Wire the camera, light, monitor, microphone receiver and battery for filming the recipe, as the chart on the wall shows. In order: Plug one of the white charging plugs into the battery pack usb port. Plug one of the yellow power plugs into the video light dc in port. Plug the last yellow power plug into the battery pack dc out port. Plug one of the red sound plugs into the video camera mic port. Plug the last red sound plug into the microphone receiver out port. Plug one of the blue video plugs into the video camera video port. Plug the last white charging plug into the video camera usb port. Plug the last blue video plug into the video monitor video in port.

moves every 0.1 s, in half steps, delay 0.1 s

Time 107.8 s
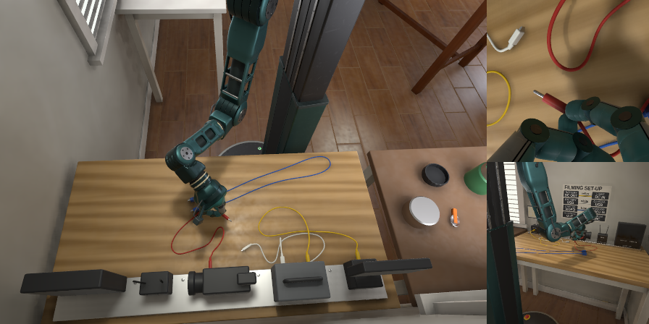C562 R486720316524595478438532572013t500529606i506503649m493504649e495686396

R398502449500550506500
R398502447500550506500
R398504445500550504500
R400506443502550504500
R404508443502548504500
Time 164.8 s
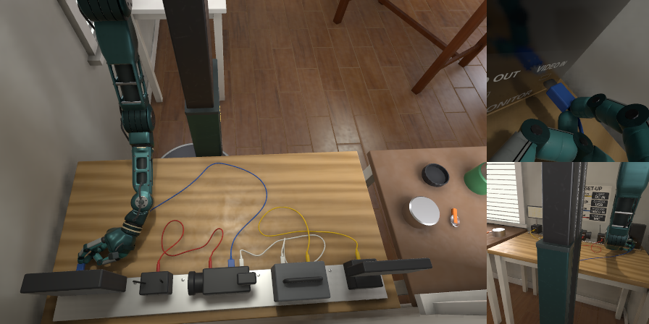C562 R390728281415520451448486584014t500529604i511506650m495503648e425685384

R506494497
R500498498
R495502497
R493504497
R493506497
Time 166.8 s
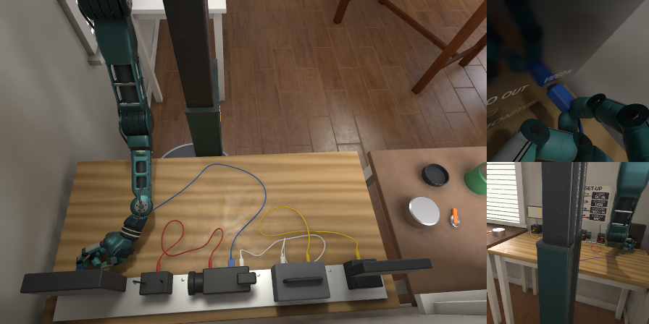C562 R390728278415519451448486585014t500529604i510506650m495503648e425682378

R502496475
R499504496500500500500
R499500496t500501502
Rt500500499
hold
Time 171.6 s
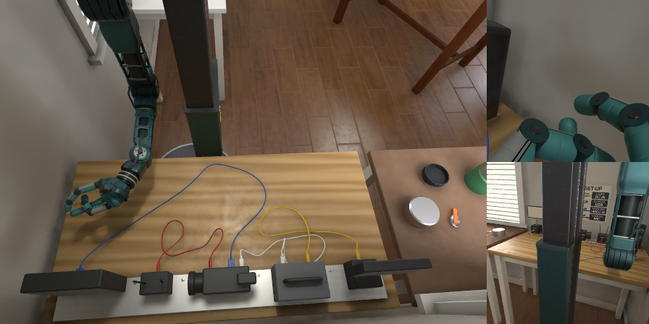C562 R388697310416503446447519583027t500530606i515509652m485509652e421690422

Ri516509504m484509504
Ri516510503m483510503
Ri517510502m483510502
Ri517510501m483510501
Ri517510499m483510499
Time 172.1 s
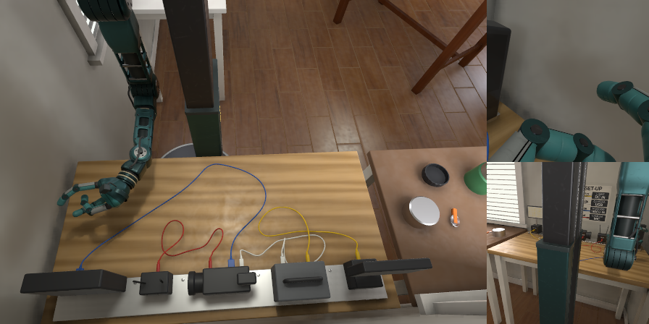C562 R388697310416503446447519583062t500530606i538522657m462522657e422690422

Ri517510498m483510498
Ri517510497m483510497
Ri514508497m486508497
Ri511506497m489507497
Ri508505498m491505498
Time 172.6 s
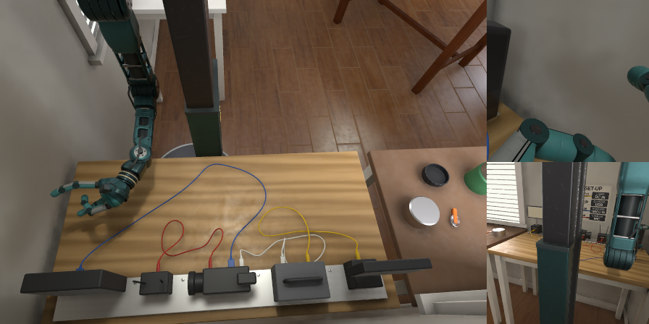C562 R388697310416503446447519583101t500530606i563537655m436537655e422690422

Ri506504499
Rt500499497i504502499m497502499
Rt500498498
Rt500498498
Rt500499497
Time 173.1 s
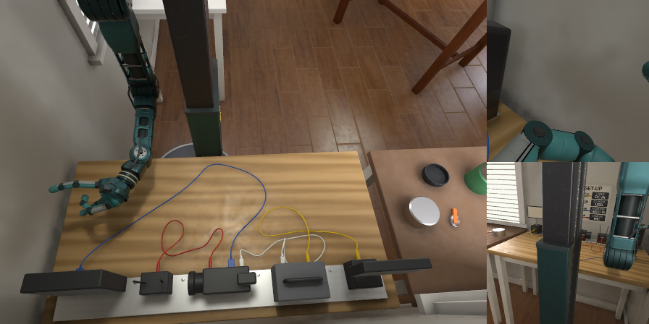C562 R388697310416503446447519583114t500528604i573542653m427542653e422690422

hold
hold
hold
Rt500500501
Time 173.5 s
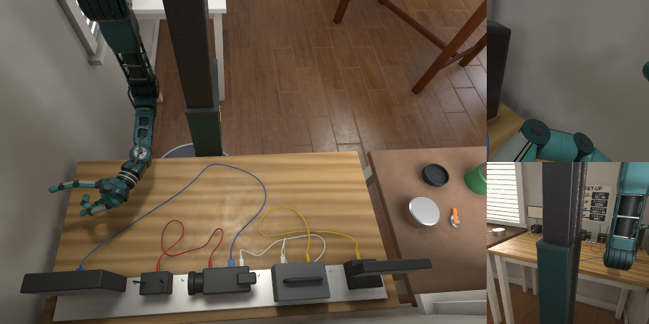C562 R388697310416503446447519583114t500528601i573542652m427542652e422690422

hold
Rt500501502
hold
Rt500501502
Rt500500501
Rt500499498
hold
Rt500499497
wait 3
Rt500500501
hold
Rt500500502
Rt500501502
hold
Rt500501502
Rt500500501
Rt500499498
done
